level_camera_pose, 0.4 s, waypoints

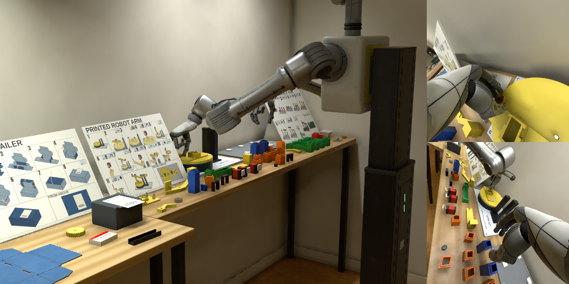R 229 412 2551, 0 100 0, -97 0 -22, 43, tips 14 21 134, 26 80 135, 7 80 135, -11 43 71. L -146 515 2327, 0 100 0, 93 0 36, 23, tips 15 -31 134, 26 -71 135, 7 -69 134, -11 -45 63. Base. Camera 604, 0 20 98, 100 0 0
R557603888500600500403500478043t500500500i500500500m500500500r500500500 L464629832500600500593500536023t500500500i500500500m500500500r500500500 B500500500

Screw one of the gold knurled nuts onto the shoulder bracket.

R557603887500600500403500478043m500501500 L464629831500600499584500445022t500499500r500499499
